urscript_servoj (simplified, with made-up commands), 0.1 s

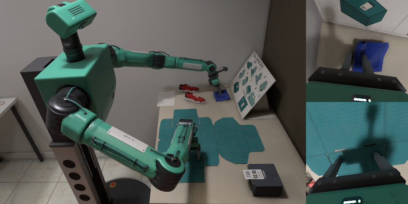R joints 64 18 -100 94 63 -75 -8, 486 -6 15, 0 -1 -100, 100 1 0, 100. L joints 54 45 -58 39 75 -54 -12, 732 608 29, 34 0 -94, 1 -100 0, 30. Torso joints 719. Base. Camera 497 -858 940, -15 82 -55, 99 9 -12
right: servoj([1.1230, 0.3154, -1.7464, 1.6470, 1.1040, -1.3145, -0.1478])
right: rq_move(23)
left: servoj([0.9455, 0.7882, -1.0144, 0.6736, 1.3096, -0.9497, -0.2110])
left: rq_move(185)
set_torso([0.719])
set_base([0.000, 0.000, 0.0000])

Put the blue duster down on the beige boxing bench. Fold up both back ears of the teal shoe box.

right: servoj([1.1157, 0.3113, -1.7501, 1.6326, 1.1036, -1.3064, -0.1559])
left: servoj([0.9456, 0.7882, -1.0157, 0.6760, 1.3072, -0.9502, -0.2078])
set_base([0.000, 0.000, 0.0002])
